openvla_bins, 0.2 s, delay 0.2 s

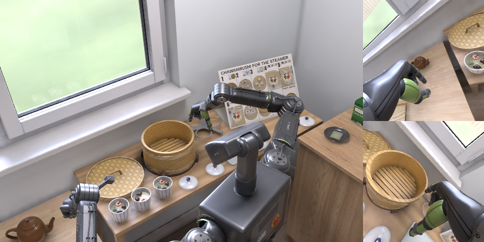R 83 13 1764, 5 80 59, -76 -35 55, 69, tips 15 -11 123, 16 104 124, 6 44 75, -10 40 66, -22 39 59. L -341 332 1376, 5 80 60, 76 36 -55, 7, tips 15 -31 124, 15 -62 126, 7 -44 74, -10 -40 66, -21 -39 59. Base. Camera 1263, -5 -80 -60

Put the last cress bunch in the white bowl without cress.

152 126 148 125 90 101 100 127 134 128 127 120 128 128 128 128 128 128 128 128 128 128 128 128 128 128 128 128 19 128 128 128 128 128 128 128 128 128 128 128 128 128 128 128 128 128 128
